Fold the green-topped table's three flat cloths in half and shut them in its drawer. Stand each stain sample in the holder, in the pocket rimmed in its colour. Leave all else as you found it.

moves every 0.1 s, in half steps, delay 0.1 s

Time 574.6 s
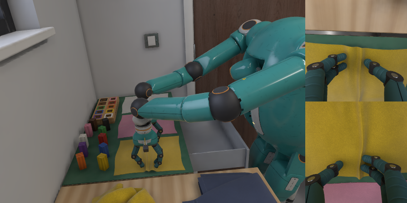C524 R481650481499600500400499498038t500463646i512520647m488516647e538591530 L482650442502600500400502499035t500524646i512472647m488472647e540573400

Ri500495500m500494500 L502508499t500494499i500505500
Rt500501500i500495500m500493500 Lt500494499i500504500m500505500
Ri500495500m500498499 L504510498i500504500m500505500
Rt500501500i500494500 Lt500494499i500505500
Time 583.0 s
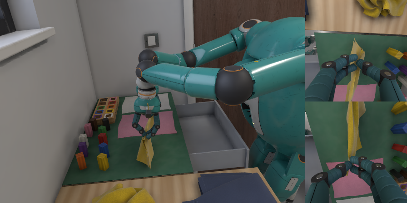C524 R483617482489599500401489497000t500483643i512495644m488493643e533580539 L484617442490599499401490497000t500509643i512495646m488495644e542556389

R514490512e498490525 L524490510501498502500
R519488514500498500500e497490529 L530486514
R523488518e498486536 L535486516501498502500
R532490523500498500500e500488546 L542490521
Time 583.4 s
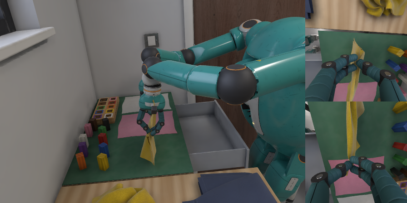C524 R486615484488599499401488496000t500483643i512495644m488493643e532578544 L488615444488599499401488496000t500509643i512495646m488495644e543555387

R538490527e501486554 L547490528501500502500
R542498532e503484559 L548498532
R543500536500500500500e503478564 L547500534
R545500535e505470563 L546502537
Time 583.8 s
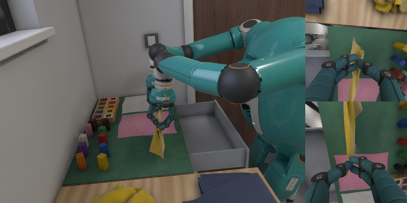C524 R494614489488599499401488495000t500483643i512495644m488493643e532575555 L498614450487599499401487496000t500509643i512495646m488495644e544554386

R548502536e508468560 L546504537500500500500
R546500537e512480554 L545502535
R546500537e516496548 L548502536
R548504536e517506545 L548502536
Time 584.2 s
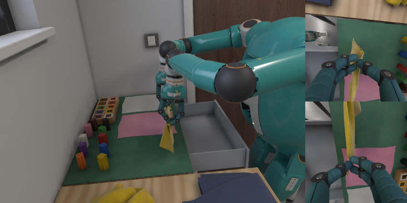C524 R504613497487599499401487495000t500483643i512495644m488493643e533569568 L508614457486599499401486496000t500509643i512495646m488495644e543554388

R545500535500500500500e517490545 L545500535
R545502535e516478548 L545502535500500500500
R545500535500500500500e520480546 L546502537
R545502535 L546504537
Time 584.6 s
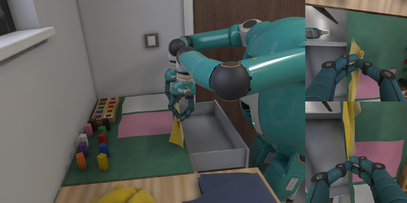C524 R512614504487599499401487495000t500483643i512495644m488493643e537568578 L517614464486599499401486496000t500509643i512495646m488495644e541554392

R546502537 L545502535
R546504537 L547504534
R545502535500500500500 L545502535500500500500
R543504534 L545504533
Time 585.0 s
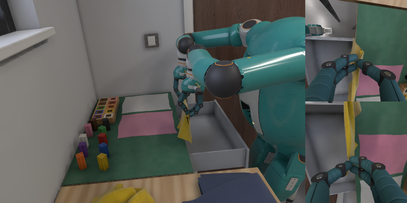C524 R524614513487599499401487495000t500483643i512495644m488493643e542567587 L528615473486599499401486496000t500509643i512495646m488495644e538555399

R539508531 L539510531
R527522523 L527522523
R513536514 L513534514
R502548506501500497500 L502548506
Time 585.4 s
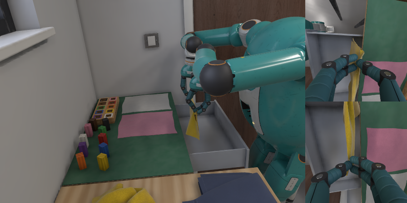C524 R532616519486599499401486495000t500483643i512495644m488493643e547567594 L536617479486599499401486496000t500509643i512495646m488495644e536557406

R494554501501500497500 L494556501501500497500
R488558498 L488558498
R487558501499500498500 L487556499499500498500
R485554500499500498500 L482554499499500498500
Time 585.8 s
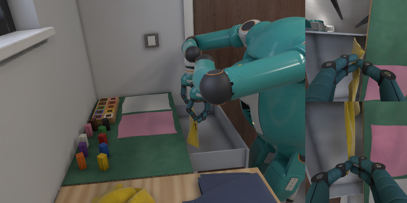C524 R531628520488599499401488495000t500483643i512495644m488493643e549574594 L535628480487599500401487496000t500509643i512495646m488495644e537564406

R483552501 L480552500
R482546499 L482546499
R485540500502500499500 L484540498502500499500
R487532499 L487532499
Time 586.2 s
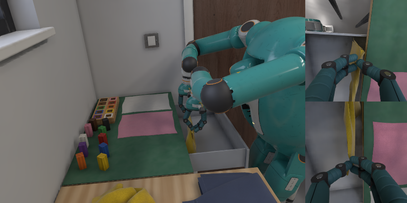C524 R527639520489599499401489496000t500483643i512495644m488493643e550580594 L531639480488599499401488496000t500509643i512495646m488495644e538570407

R491526499499500498500 L491526499
R494518501e506516499 L493516499500500500500
R496510500e504514500 L496510500
hold
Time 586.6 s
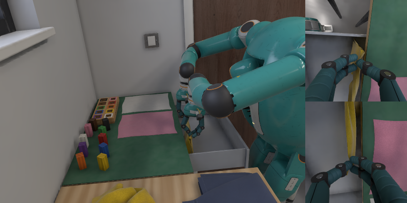C524 R525645520490600499401490496000t500483643i512495644m488493643e550583592 L529645480489599500401489496000t500509643i512495646m488495644e538574407

R500502500 L500502500
R500500500
hold
hold
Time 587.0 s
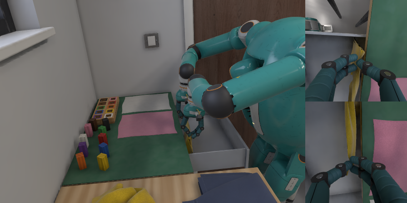C524 R525645520490600499401490496000t500483643i512495644m488493643e551584592 L529645480489599500401489496000t500509643i512495646m488495644e538574407

hold
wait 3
R500506500 L500504500
R503512501 L502510499
R507518501501500502500 L509516501499500498500
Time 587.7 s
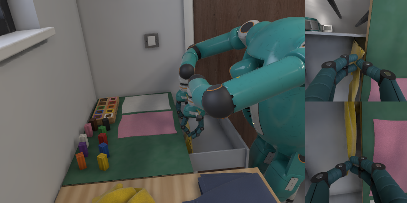C524 R525646520490600499401490496000t500483643i512495644m488493643e551584592 L529646480489599500401489496000t500509643i512495646m488495644e538574407

R512520502 L513520501e500506504
R522522501 L522522501
R531522502 L530520500499500498500
R535520500501500497500 L535520500
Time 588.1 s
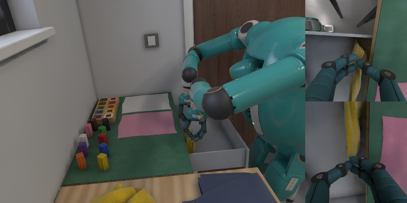C524 R529650520489599499401489496000t500483643i512495644m488493643e552587593 L533650480490599499401490496000t500509643i512495646m488495644e539576407

R536520502 L535522500
R534524503 L535524500501500497500
R531526502499500498500 L533526501
R531528502 L531528502
